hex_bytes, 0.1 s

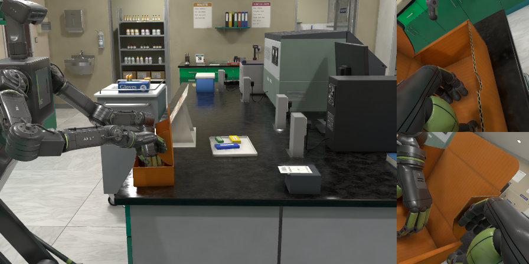R -175 470 1499, 33 87 37, 60 -50 62, 47, tips 15 15 125, 21 77 125, 4 78 125, -13 78 122, -28 80 110. L -205 583 1631, 1 100 0, -36 0 93, 42, tips 16 -16 124, 21 -74 125, 4 -73 125, -13 -76 122, -27 -78 110. Base. Camera 600, 0 25 97, 100 1 0

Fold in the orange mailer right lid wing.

8318498168037BE85D80D800800800800800800800800800800800800800800800800800800800800800B74800800800800800800800800800800800800800800800800800800
